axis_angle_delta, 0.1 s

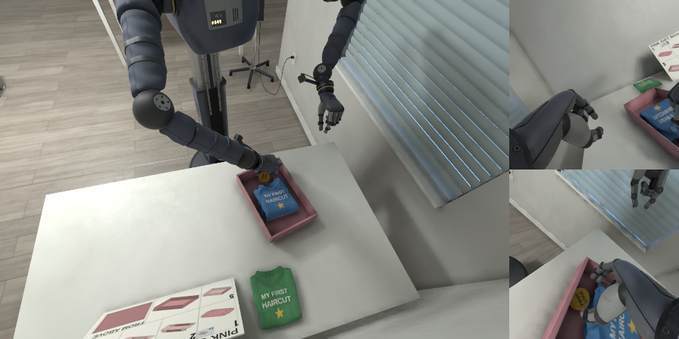R 448 -9 857, -6 5 -100, 11 99 4, 60, tips 15 9 124, 24 84 125, 6 84 125, -10 40 66, -22 39 59. L 475 227 1012, 43 -34 -84, -86 14 -50, 7, tips 15 -31 124, 15 -62 125, 6 -43 74, -10 -40 66, -21 -39 60. Base. Camera 840 -350 1677, -43 31 -85, 52 85 5

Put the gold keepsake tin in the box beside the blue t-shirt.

right position: 0.0 0.0 1.4; rotation: -0.05 0.91 0.42 0.2; gripper: 6.0; thumb: 0.0 0.0 0.0; index: 0.0 0.0 0.0; middle: 0.0 0.0 0.0; ring: 0.0 0.0 0.0; little: 0.0 0.0 0.0
left position: 0.0 0.0 0.0; gripper: 0.7; thumb: 0.0 0.0 0.0; index: -0.1 0.0 0.0; middle: 0.0 0.0 0.0; little: 0.1 0.0 0.0
base: 0.0 0.0 0.0
